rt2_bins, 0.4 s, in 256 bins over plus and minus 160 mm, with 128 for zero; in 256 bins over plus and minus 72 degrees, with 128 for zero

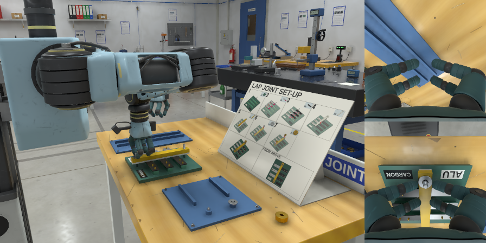R 304 76 42, 0 0 -100, 8 100 0, 22, tips 19 -19 109, 19 19 109, -19 16 107, -19 -16 107. L 499 363 87, 0 0 -100, 73 68 0, 19, tips 19 18 109, 19 -17 109, -19 -17 109, -19 17 109. Base. Camera 6 -778 425, 45 85 -28, 88 -48 -2

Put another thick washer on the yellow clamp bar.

0 136 108 157 128 128 128 193 128 128 128 128 128 128 128 129 128 128 128 128 128 128 128 128 128 128 212 128 128 128 128 128 128 128 128 128 128 128 128 128 128 128
